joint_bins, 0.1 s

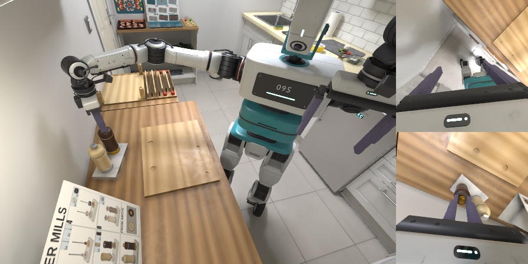R joints 112 67 -112 53 -82 94 -163, 464 -617 178, 0 0 -100, 54 84 0, 24. L joints 145 34 -105 102 137 -99 65, 345 140 382, 0 0 -100, 0 -100 0, 128. Torso joints 391. Base. Camera 790 -38 719, -64 -28 -71, -44 90 4

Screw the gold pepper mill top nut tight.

126 128 129 128 128 127 173 24 128 128 128 128 128 128 128 255 128 128 128 128
